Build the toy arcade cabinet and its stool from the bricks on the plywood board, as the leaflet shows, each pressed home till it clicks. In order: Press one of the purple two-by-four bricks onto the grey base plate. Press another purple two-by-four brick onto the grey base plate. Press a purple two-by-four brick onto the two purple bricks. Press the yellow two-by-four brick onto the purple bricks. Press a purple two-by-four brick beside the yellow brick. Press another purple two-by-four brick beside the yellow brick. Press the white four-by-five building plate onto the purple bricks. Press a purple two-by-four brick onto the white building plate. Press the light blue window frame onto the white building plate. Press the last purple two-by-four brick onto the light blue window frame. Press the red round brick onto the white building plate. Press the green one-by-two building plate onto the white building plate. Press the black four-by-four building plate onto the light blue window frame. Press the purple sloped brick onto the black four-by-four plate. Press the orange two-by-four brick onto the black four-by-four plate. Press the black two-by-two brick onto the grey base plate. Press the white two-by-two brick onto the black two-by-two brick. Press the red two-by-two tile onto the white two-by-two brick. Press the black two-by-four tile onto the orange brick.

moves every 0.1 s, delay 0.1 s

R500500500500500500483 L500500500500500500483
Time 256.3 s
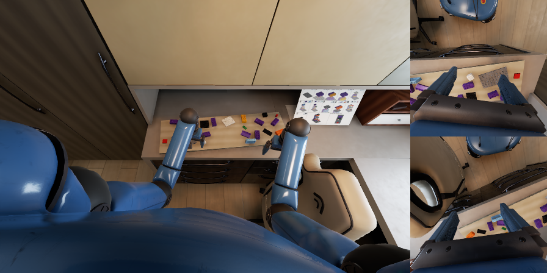C560 R583685329500600500403500523094e561651257 L482695350500600500403500524094e456653276

R498501498500498500500 L505501505501500500500
R496502495500494500500 L512502513502499500500
R494504491500489500500 L520503522503498500500
R491506488500486500500 L526504529504497499500
R490508487500484500500 L529505532504497499500
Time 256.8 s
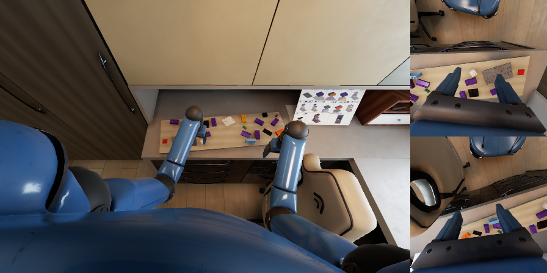C560 R580687326500600500400500509077e559653253 L490696359500600504402499521077e460650284

R489508486500483500500 L529505532504497499500
R489507486500483500500 L525504528504498499500
R489507486500483500500 L519503521504498499500
R489507486500484500500 L511501512
R489508486500484500500 L504500505
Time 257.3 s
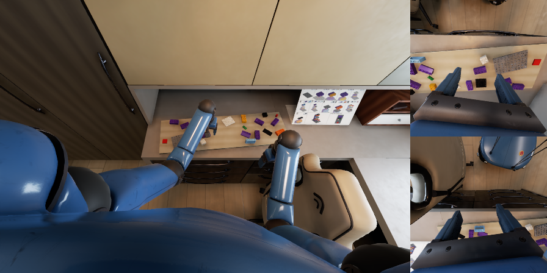C560 R574691318500600500403500477077e556655243 L502698372501600510401499517077e467645294

R490508486500484500500
R490507486500484500500
R491505489500487500500
R494504492500490500500
R497503495500494501500
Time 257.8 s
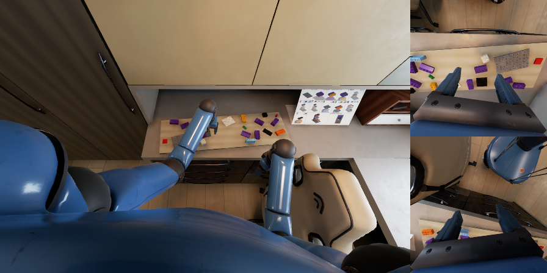C560 R569695312500600500412501452077e554656236 L502699372501599510401499517077e467645294

hold
R500500500500500500500
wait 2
B502498504
B508494515
B516488529
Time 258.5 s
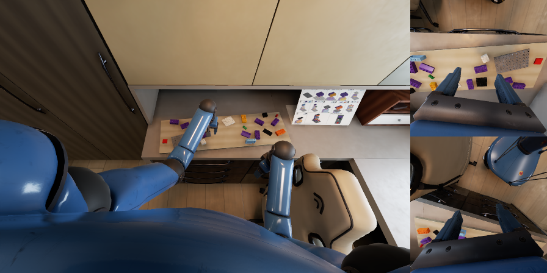C560 R569695312500600500413500450077e555656237 L502698373501599510401500517077e467645295

R501501502 B524483541
L503502503 B529479549
B531478553
B530479552
B526481547
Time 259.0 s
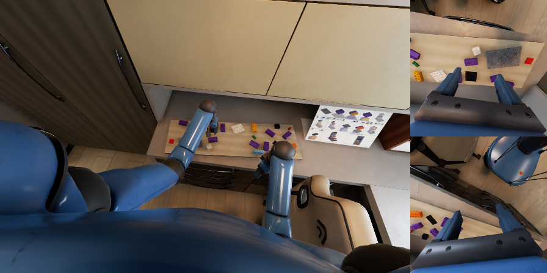C560 R568695311500600500413500450077e554656237 L502699372501599510401499517077e466645294

B521485538
B514490527
B506495513
B503495510
B508489521
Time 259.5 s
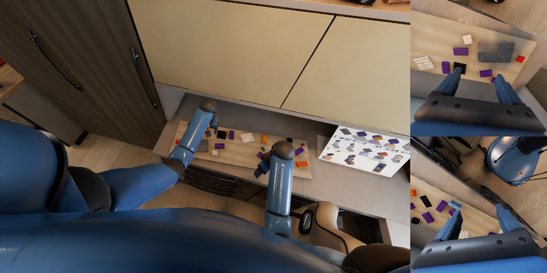C560 R569695311500600500413500450077e554655235 L502699372501599510401500517077e467645293

B516479539
B523471553
B527467561
B527467561
B524471554
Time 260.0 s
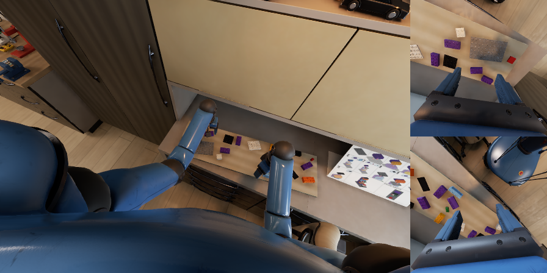C560 R569695312500600501413500450077e555656236 L502698373501599510401500517077e467645295

L497499499 B518478543
B511487527
B503497510
hold
hold
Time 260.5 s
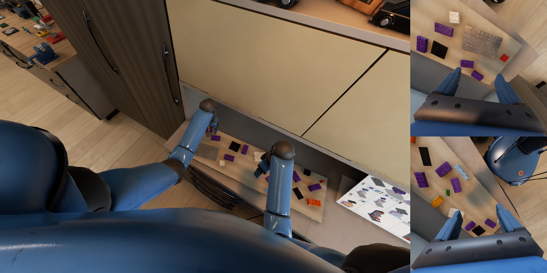C560 R569695311500600500413500450077e553656234 L502699372501599510401499517077e466645294

hold
hold
hold
hold
hold
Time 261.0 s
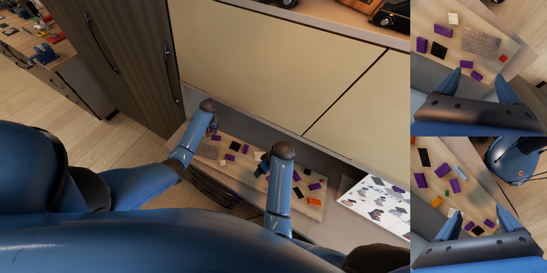C560 R569695311500600500413500450077e554656235 L502699372501599510401499517077e467645294

hold
hold
L500500500
R501505500e500504500 L501504500e500505500
R501511500e500511500 L501511500e500511500
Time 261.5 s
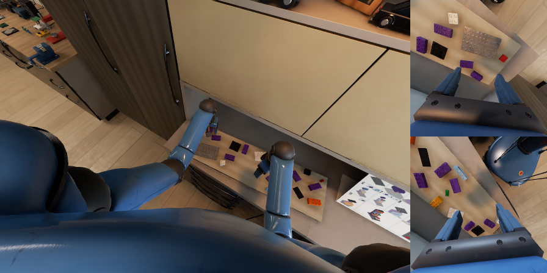C560 R569695312500600500413500450077e554656235 L502699372501599510401500517077e467645294

R500517500e500517500 L500517500e500518500
R499522500e500520500 L499522500e500520500
R499525500e500521499 L499525500e500521500
R500524500e500521499 L500524500e500521500
R500521500e500521500 L500521500e500521500
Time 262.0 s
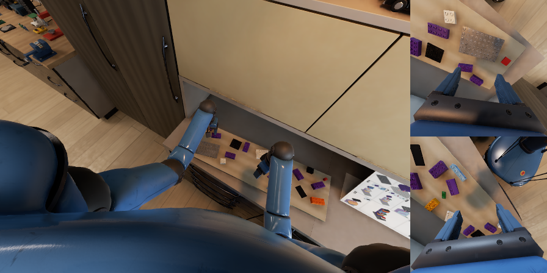C560 R569697311500600500413500450077e554657235 L502700372501599510401499517077e467646294

R500519500e500521500 L501519500e500521500
R500520500e500521500 L500521500e500521500
R500521500e500521500 L500521500e500521500
R500520500e500521500 L500519500e500521500
R500520500e500521500 L500519500e500521500
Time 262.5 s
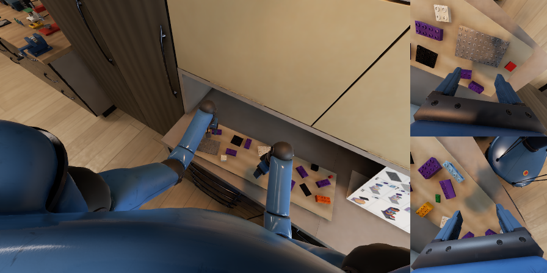C560 R569697311500600500413500450077e554656235 L502700372501599510401499517077e467645294

R500521499e500521500 L500521500e500521500
R500520499e500521500 L500521499e500521500
R500519500e500521500 L500519499e500521500
R500516500e500520501 L500516500e500521500
R500511500e500517502 L500511500e500517500
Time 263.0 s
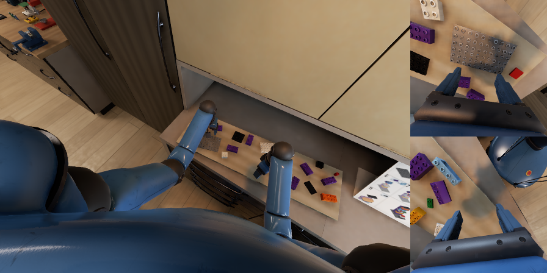C560 R569696311500600500413500450077e554657235 L502700372501599510401499517077e467646294

hold
hold
L500500500
hold
hold
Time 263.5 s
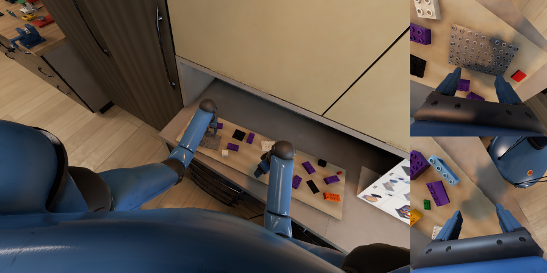C560 R569695312500600500413500450077e554656235 L502698372501599510401499517077e467645294

R511502507500497500500 L508502508501499500500
R523504514500494500500 L518504518502499500500
R532505520500492500500 L526505525503498499500
R536505523500491500500 L529505529504497499500
R532504520500492500500 L525504525504498499500
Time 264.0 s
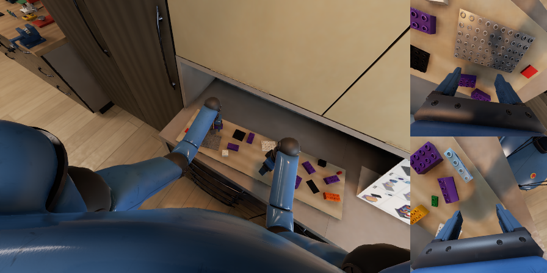C560 R577696317500600500417500444077e557655242 L509700379502599513401500515077e472640301

R523503514500494499500 L519502518503499499500
R512501507500496499500 L509501509
hold
hold
hold
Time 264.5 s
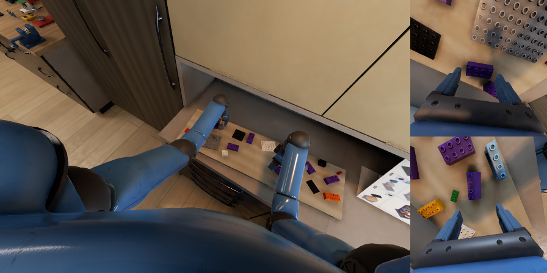C560 R588698323500600500423500436077e560653250 L517701387502599517401500513077e477633308

L500507502
L500514503
L500516502
L500513501
L500507500501500500500
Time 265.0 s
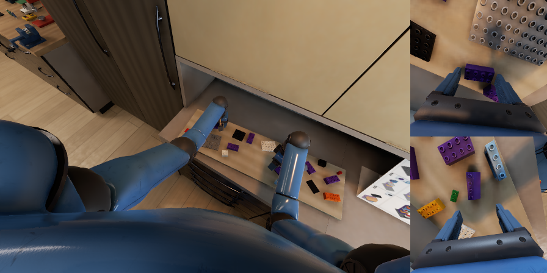C560 R588698323500600500423500436077e560653250 L517707388502599517401500513077e478631310

hold
hold
L500499500500500500475
hold
hold
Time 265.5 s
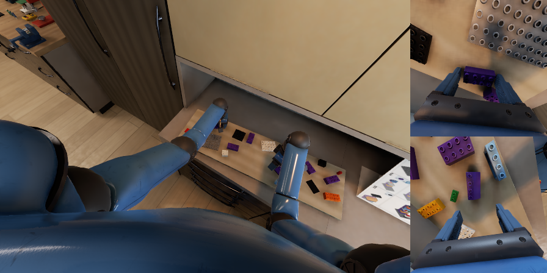C560 R588698323500600500423500436077e560653250 L517708388502598517401500513077e478631310

hold
hold
hold
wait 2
L494492496500501500500
L487484490500502500500
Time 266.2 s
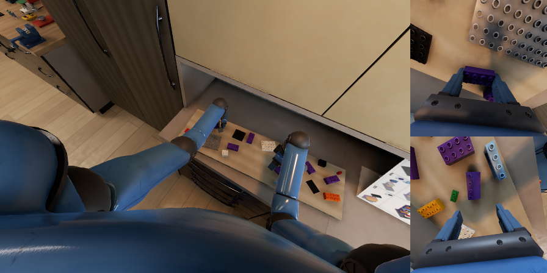C560 R588698323500600500423500436077e560653250 L517708388502598517401500513062e477632308

L476486480500505500500
L466491473500507500500
L462494470500507500500
L464495471500506500500
L472501477500506500500
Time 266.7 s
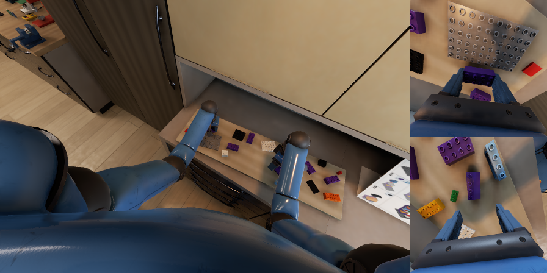C560 R588698323500600500423500436077e561653250 L501701376504598518403500523062e464647291

L480506484499505500500
L490506492
hold
L500500500
hold
